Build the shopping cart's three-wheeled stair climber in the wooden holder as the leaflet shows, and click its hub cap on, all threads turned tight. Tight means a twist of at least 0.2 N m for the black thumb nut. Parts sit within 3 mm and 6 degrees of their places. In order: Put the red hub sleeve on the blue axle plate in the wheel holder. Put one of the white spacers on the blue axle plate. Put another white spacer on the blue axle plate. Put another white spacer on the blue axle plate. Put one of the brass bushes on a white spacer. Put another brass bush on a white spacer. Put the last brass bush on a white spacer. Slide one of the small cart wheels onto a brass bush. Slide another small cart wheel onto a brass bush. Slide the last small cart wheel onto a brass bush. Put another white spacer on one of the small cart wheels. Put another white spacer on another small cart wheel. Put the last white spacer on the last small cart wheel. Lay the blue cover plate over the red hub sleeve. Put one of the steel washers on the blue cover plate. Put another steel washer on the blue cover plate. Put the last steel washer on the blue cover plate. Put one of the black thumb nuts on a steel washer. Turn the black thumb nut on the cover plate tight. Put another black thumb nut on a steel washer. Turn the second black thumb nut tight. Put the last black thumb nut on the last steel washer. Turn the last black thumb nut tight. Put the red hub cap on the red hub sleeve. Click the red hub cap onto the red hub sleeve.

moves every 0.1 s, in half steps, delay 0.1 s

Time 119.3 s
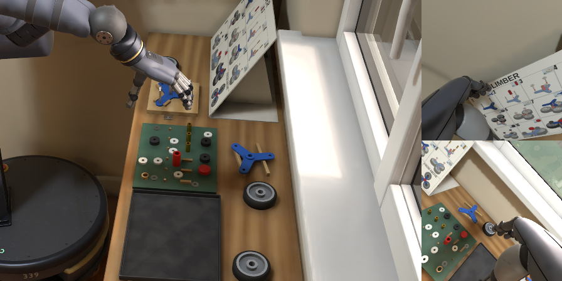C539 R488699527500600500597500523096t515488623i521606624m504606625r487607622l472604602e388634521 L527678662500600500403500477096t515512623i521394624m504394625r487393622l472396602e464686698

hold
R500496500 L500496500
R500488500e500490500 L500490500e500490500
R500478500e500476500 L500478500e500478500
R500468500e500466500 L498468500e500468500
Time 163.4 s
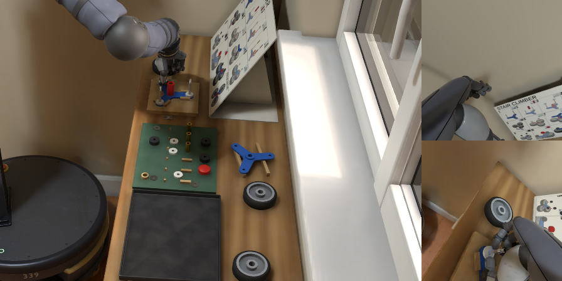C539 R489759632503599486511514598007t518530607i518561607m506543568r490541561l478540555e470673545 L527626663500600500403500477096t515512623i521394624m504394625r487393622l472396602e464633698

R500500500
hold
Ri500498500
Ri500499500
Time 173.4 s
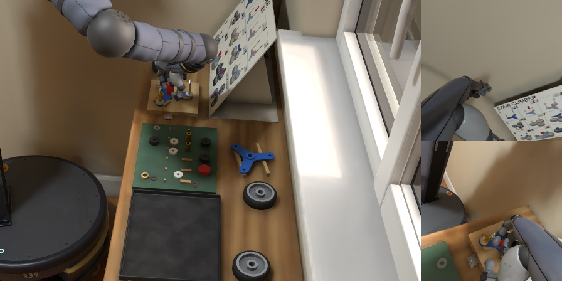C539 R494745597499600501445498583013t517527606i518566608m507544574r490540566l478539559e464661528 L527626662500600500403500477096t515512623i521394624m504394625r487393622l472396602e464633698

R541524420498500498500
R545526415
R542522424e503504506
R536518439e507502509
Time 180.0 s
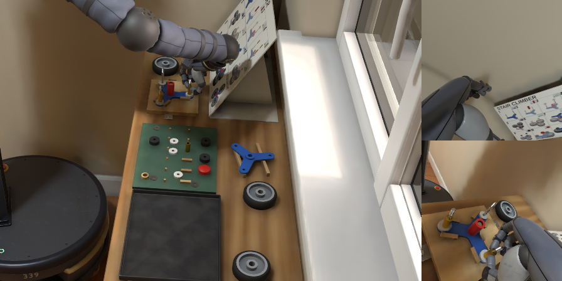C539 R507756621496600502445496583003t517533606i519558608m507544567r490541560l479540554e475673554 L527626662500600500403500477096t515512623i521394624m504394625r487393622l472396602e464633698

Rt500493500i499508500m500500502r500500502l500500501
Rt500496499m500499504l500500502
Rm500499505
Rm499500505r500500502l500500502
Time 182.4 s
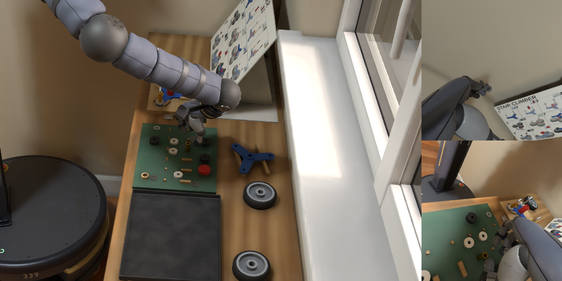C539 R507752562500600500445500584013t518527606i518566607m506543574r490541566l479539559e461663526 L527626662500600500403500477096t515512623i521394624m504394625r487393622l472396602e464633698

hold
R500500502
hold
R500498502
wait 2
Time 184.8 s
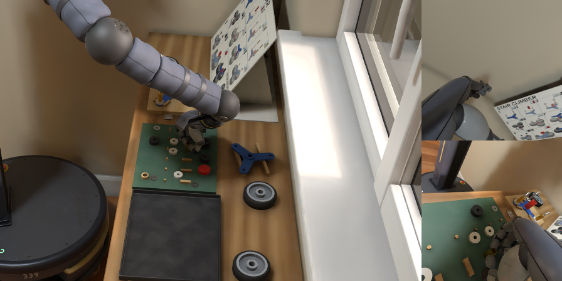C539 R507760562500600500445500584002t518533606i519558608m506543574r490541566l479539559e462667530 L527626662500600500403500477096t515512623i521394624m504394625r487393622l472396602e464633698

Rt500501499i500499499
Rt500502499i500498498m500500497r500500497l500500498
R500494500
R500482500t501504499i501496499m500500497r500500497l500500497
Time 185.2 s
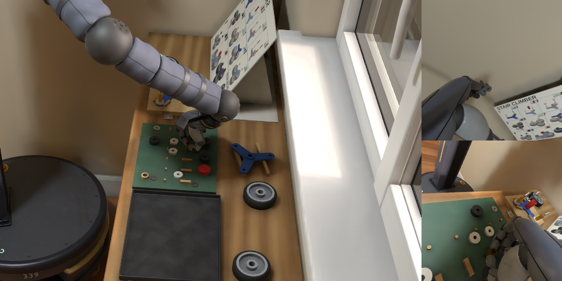C539 R507760562500600500445500584001t517534606i518557608m506543573r490541564l479539558e462667530 L527626662500600500403500477096t515512623i521394624m504394625r487393622l472396602e464633698

R498468512500496500500m500500497r500500497
R490460534500494500500t500503499m500500497l501501498
R484462557500490500500i500497498m500500497r500501498l501501498
R477470580500486500500e510486503
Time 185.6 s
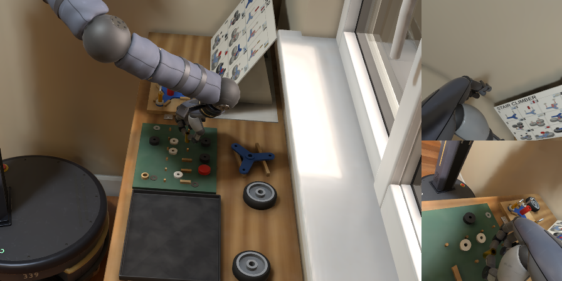C539 R506753567500600500443500582001t518534606i519556608m506544569r490541561l479540555e462664527 L527626662500600500403500477096t515512623i521394624m504394625r487393622l472396602e464633698

R472476593500484500500e518492514
R473478597500482500500e521498521
R473478595500482502500m500501499r499501499l500501499e524504527
R472478593500484502500e524506531
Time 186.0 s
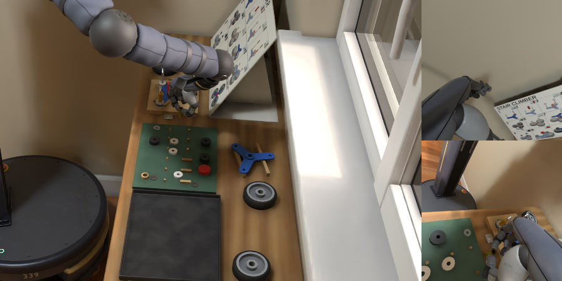C539 R501748587500600500433500574001t517534606i519556608m506544567r490541560l479540554e465662529 L527626662500600500403500477096t515512623i521394624m504394625r487393622l472396602e464633698

R477480582500486500500e522504531
R482486563500490500500e518504526
R486492546500492500500e515504522
R489494536502494500500
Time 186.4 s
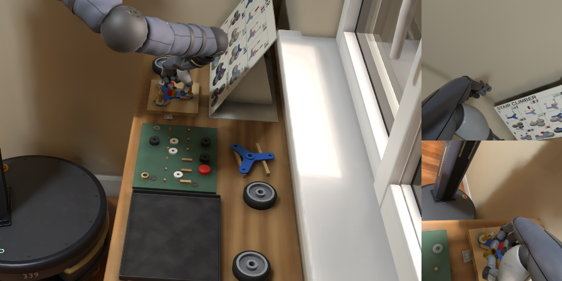C539 R496745602500600499426500567001t517534606i519556608m506544567r490542559l479541554e470663536 L527626662500600500403500477096t515512623i521394624m504394625r487393622l472396602e464633698

R486492546502492500500
R479488567500488500500
R476484586500484500500
R475484594500482500500e533506564
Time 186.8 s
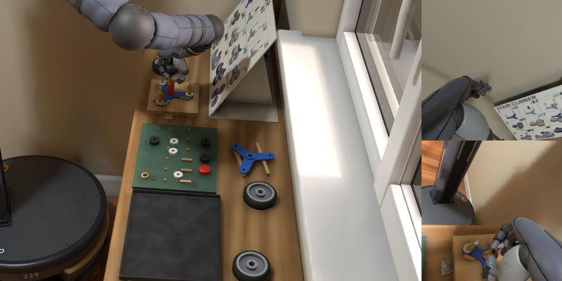C539 R493742614500600500421500562001t517534606i519556608m506544567r490542559l479541554e473664541 L527626662500600500403500477096t515512623i521394624m504394625r487393622l472396602e464633698

R476484588500484500500
R480486571500488500500
R486492546500492500500
hold
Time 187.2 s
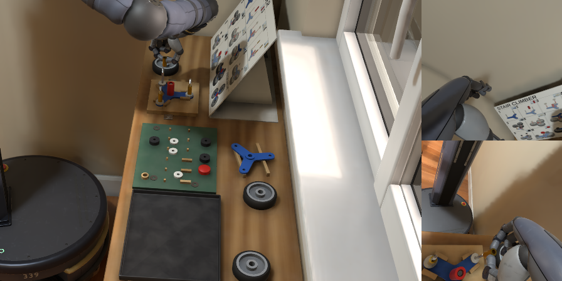C539 R488740631500600500415500553001t517534606i519556608m506544567r490542559l479541554e479666554 L527626663500600500403500477096t515512623i521394624m504394625r487393622l472396602e464633698

R498500502
hold
hold
hold
R498512502500500502500
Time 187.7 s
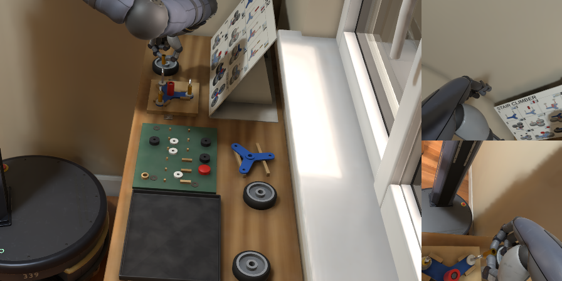C539 R488739632500600500415500552001t517534606i519556608m506544567r490542559l479541554e479666556 L527626662500600500403500477096t515512623i521394624m504394625r487393622l472396602e464633698

R498526502503500504500
R498526502
R500522500
R500526500
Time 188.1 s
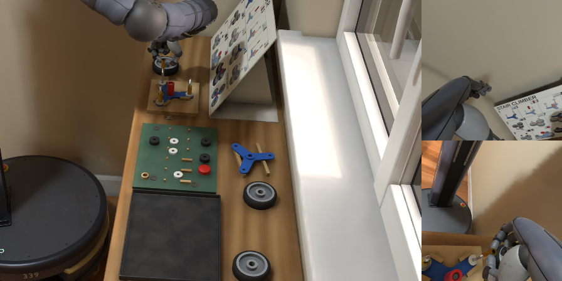C539 R487743633498600501415498552001t517534606i519556608m506544567r490542559l479541554e479668557 L527626662500600500403500477096t515512623i521394624m504394625r487393622l472396602e464633698

R498534500
R498538502
R500540500e498512516
R500532500
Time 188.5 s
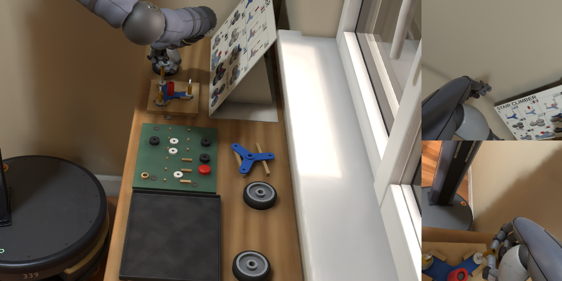C539 R487750633498600501415498552001t517534606i519556608m506544567r490542559l479541554e477672560 L527626662500600500403500477096t515512623i521394624m504394625r487393622l472396602e464633698

R500522500
R500512500
hold
hold
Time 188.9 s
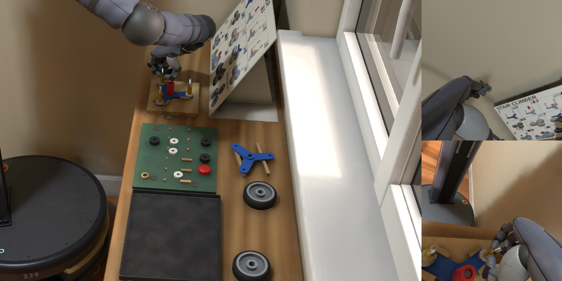C539 R487756633498600501415498552001t517534606i519556608m506544567r490542559l479541554e477674562 L527626662500600500403500477096t515512623i521394624m504394625r487393622l472396602e464633698

hold
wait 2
R500500498
hold
Rt501504498
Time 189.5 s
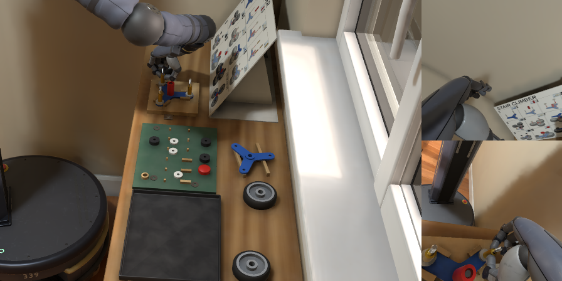C539 R487756633499600501415498552001t517534606i519556608m506544567r490542559l479541554e477674562 L527626662500600500403500477096t515512623i521394624m504394625r487393622l472396602e464633698

hold
hold
Rt500502499i500498499
Rt500500501i500499500
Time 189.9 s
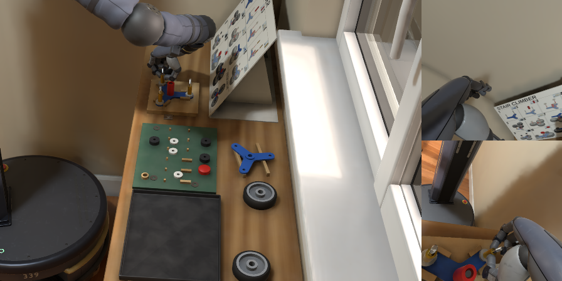C539 R487756633499600501415498552001t518534606i518556608m506544567r490542559l479541554e477674562 L527626662500600500403500477096t515512623i521394624m504394625r487393622l472396602e464633698

Rt500498500i500501500
Rt500497500i500503500
Rt500496501i500504499
Rt500493500i499509499m500500502r500499502l500499501
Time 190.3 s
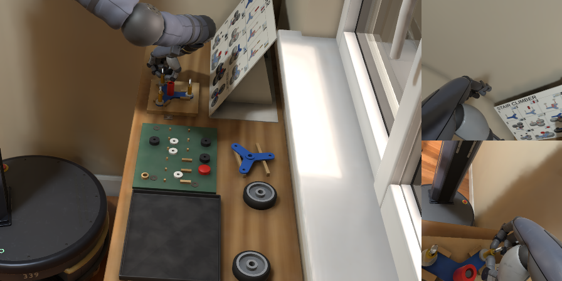C539 R487756633498600501415498552005t517532606i518559608m506544567r490542559l479541554e477674562 L527626662500600500403500477096t515512623i521394624m504394625r487393622l472396602e464633698

Rt500496500m500499505r500500502l500498503
Rm500499505r500500502l500499504
Rm500500505r500500502l501499504
Rm500500503r500500502
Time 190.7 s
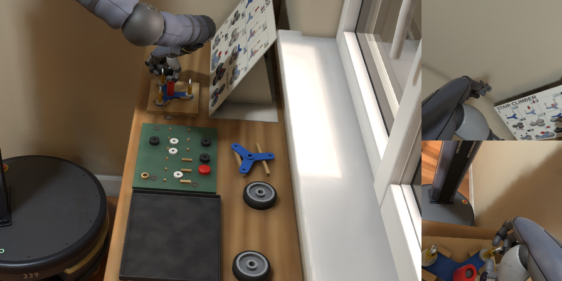C539 R487756633499600501415498552013t517527607i517567607m506543571r490542562l478540557e477674562 L527626662500600500403500477096t515512623i521394624m504394625r487393622l472396602e464633698

R500486500r500500502l500500502
R500464500r500500502l500500501
R500448500
R500444500
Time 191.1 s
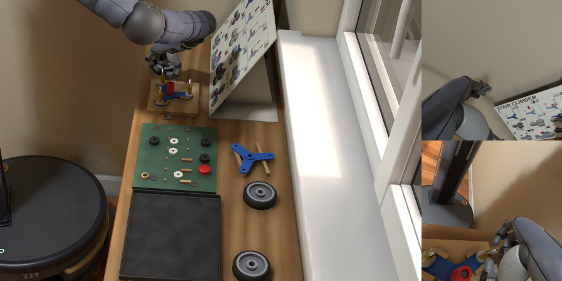C539 R487751633499600501415498552013t517527607i517567607m506543574r490541564l478539559e477672560 L527626662500600500403500477096t515512623i521394624m504394625r487393622l472396602e464633698

R500456500r500499501
R498480500
Rr500499501
hold
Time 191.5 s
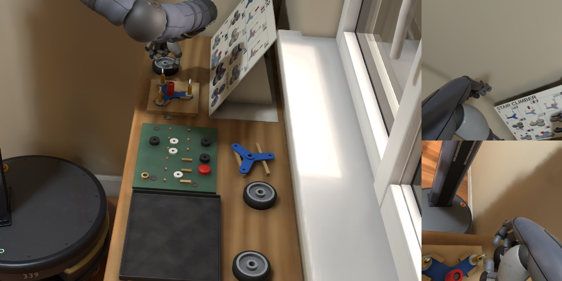C539 R487744633499600501415498552013t517527607i517567607m506543574r490540566l478539559e478668557 L527626662500600500403500477096t515512623i521394624m504394625r487393622l472396602e464633698

R500500500
Rt500500501i500501503
Rt500494508i498508511
Rt501480517i497523517
Rt501469516i498531513
Rt498469507i500524505
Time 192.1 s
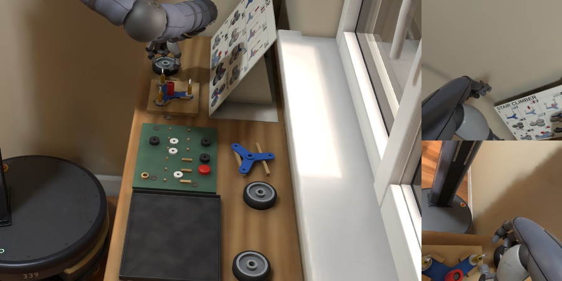C539 R487744633499600501415498552035t518514621i514585624m506543574r490540566l478539559e478668557 L527626662500600500403500477096t515512623i521394624m504394625r487393622l472396602e464633698

Rt497482499i501514498
Rt497491497
hold
Rt499498500
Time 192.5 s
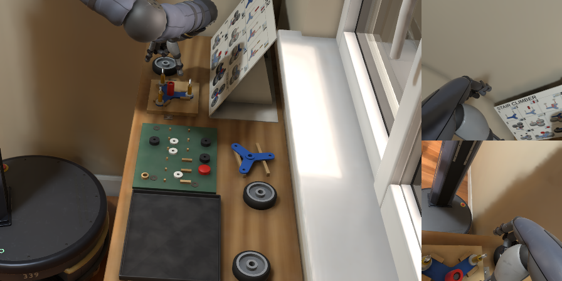C539 R487744633499600501415498552068t515489623i515601625m506543574r490540566l478539559e478668557 L527626662500600500403500477096t515512623i521394624m504394625r487393622l472396602e464633698

R499502510498506500500t500507502i500499500
R500510530498518500500t500513503i500494502m500500499r500500499l500500499
R503516550500530500500t500506502i499500500m500500501r500500501l501500500
R502518560500536498500t500510502i500494501m500500499r500500499l501500499e501510524
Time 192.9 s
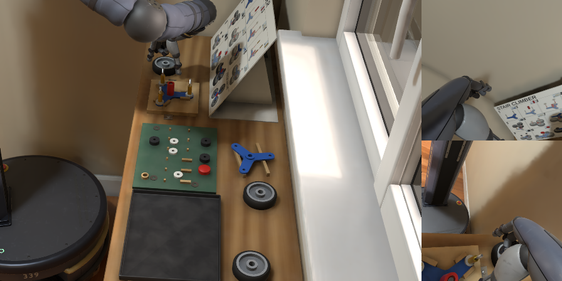C539 R487745637498600500420499559058t515496625i515596627m506544573r490540565l478539559e478669559 L527626662500600500403500477096t515512623i521394624m504394625r487393622l472396602e464633698

R503518562500538498500t500517501i500485502m500500497r500500497l501500497e504508526
R503518562500536498500t501526501i501476502
R500518561500536498500t500490498i500509498m500500502r500500502l500500502
R500516557500534498500r500500502l500500502
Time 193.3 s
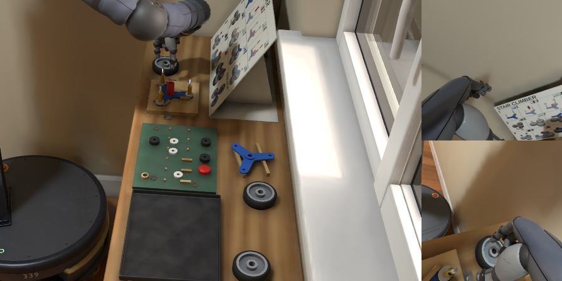C539 R488749650499600500439500579030t515516627i515579629m506543571r490540563l479539557e479672565 L527626662500600500403500477096t515512623i521394624m504394625r487393622l472396602e464634698

R500512544500528500500r500500502
R501506524502516500500r500500501l500500501
hold
hold
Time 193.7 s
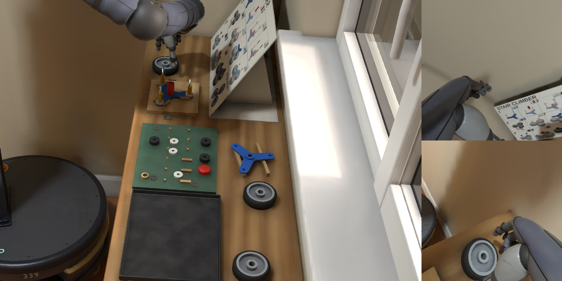C539 R488751658499600500453500588061t515495625i515599626m506544574r490540566l479539559e478674569 L527626663500600500403500477096t515512623i521394624m504394625r487393622l472396602e464633698

hold
hold
R499520504
R499538506
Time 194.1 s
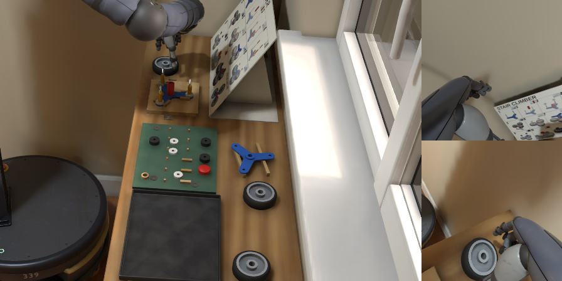C539 R489751658500600500453499588062t515494624i515599626m506544574r490540566l479539560e478674569 L527626662500600500403500477096t515512623i521394624m504394625r487393622l472396602e464633698

R499540504
R502528502
R500516500
hold
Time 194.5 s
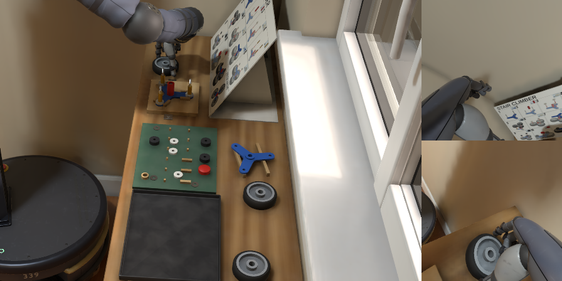C539 R489759659499600500453500588062t515494624i515599626m506544574r490540566l479539560e476679572 L527626662500600500403500477096t515512623i521394624m504394625r487393622l472396602e464633698

hold
R500500500
Rt500504500i500496500
Rt500505500
Ri500496500
Rt500504500i500496500
Rt500504500
Rt500504500i500497500
hold
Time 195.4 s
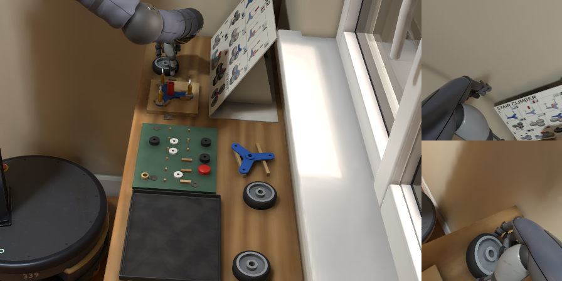C539 R488759659500600500452500588051t515502624i515592626m506544574r490540566l479539560e476679572 L527626662500600500403500477096t515512623i521394624m504394625r487393622l472396602e464633698

Rt500511501i500489501m500500498r500500498l500500498
Rt501519500i501481500m500500497r500500497l501500497
Rt501522500i501478500m500500497r500500497
R500498500t501523499i501478499m500500497r500500497l501501497
R500486500m500500497r500500497
R500470498i502478499m500500497r500500497l500500498e513478490
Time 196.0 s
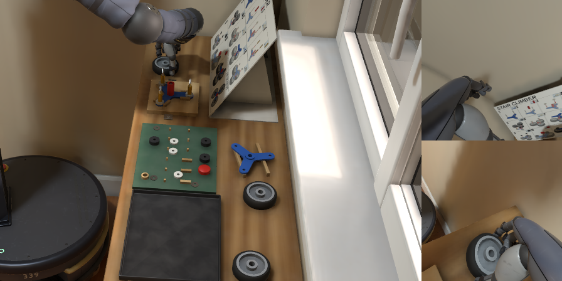C539 R488759659500600500452500588049t515503625i515591626m506544570r490540562l479540556e476679572 L527626662500600500403500477096t515512623i521394624m504394625r487393622l472396602e464633698

R498448488498508500500m500500497r500500497l500500498
R498434474498518500500
R499432460500526500500m500500497r500501497l500501498
R499440450500532500500
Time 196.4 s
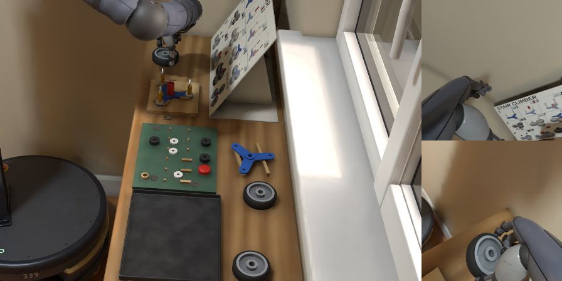C539 R488748655500600499460500592049t515503625i516591626m506544567r490540559l479540553e479673566 L527626663500600500403500477096t515512623i521394624m504394625r487393622l472396602e464633698

R497452452500532500500m500500497l500501498
R498464458500528500500
R497480462500526500500m500501498r499501499l500501499
R499490460500526500500
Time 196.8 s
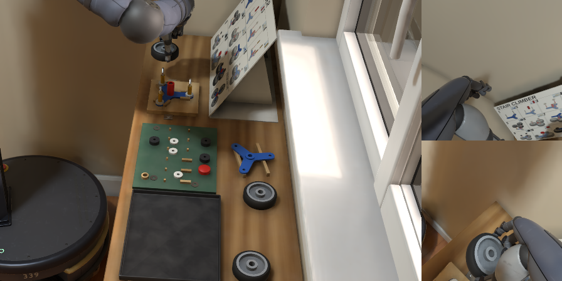C539 R488738645500600500482500598049t515503625i516591626m506544564r490541557l478541551e477665551 L527626662500600500403500477096t515512623i521394624m504394625r487393622l472396602e464633698

R499496460500526502500
R499498460500526502500r500502499e482488460
R499502460500526500500
R499506460500526500500
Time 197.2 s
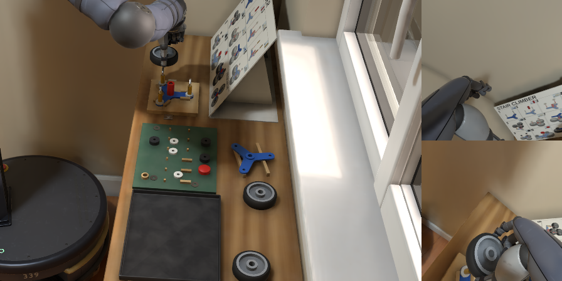C539 R488738636500600500501500600049t515503625i516591626m506545563r490543556l478542551e473663541 L527626662500600500403500477096t515512623i521394624m504394625r487393622l472396602e464633698

R496506474500518500500
hold
hold
hold
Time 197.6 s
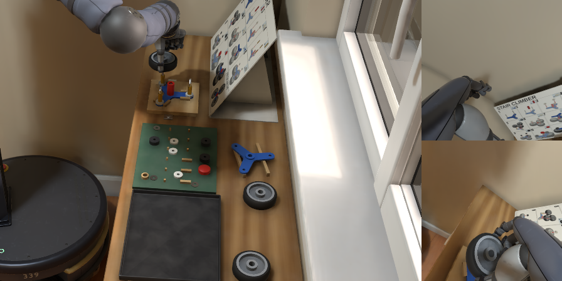C539 R487738632500600500512500599049t515503625i516591626m506545563r490543556l478542551e469663535 L527626662500600500403500477096t515512623i521394624m504394625r487393622l472396602e464633698

hold
R502516498
R502530498
R500536498
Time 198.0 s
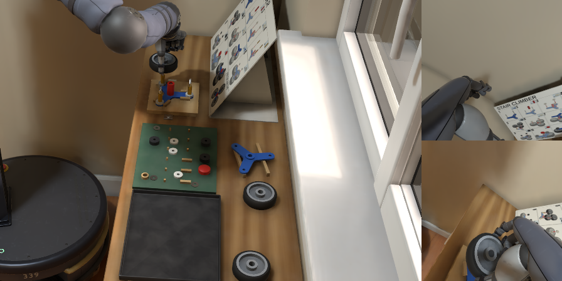C539 R488741632500600500511500599049t515503625i516591626m506545563r490543556l478542551e469663536 L527626662500600500403500477096t515512623i521394624m504394625r487393622l472396602e464633698

R500532500
R500522500
R500512500
R498504502
